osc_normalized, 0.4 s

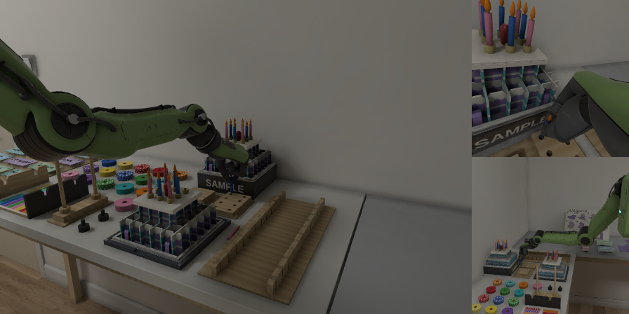R 644 -402 59, 29 14 -95, 62 -78 8, 0, tips 14 37 125, 16 56 126, 7 44 67, -10 41 59. Base. Camera -100 -729 367, 88 37 -29, 39 -92 0

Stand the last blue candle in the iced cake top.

[-0.021, 0.000, 0.051, 0.000, 0.000, -0.014, 1.00, 0.000, 0.000, 0.000, 0.000, 0.000, 0.000, 0.000, 0.000, 0.000, 0.000, 0.000, 0.000, 0.000, 0.000, 0.000]
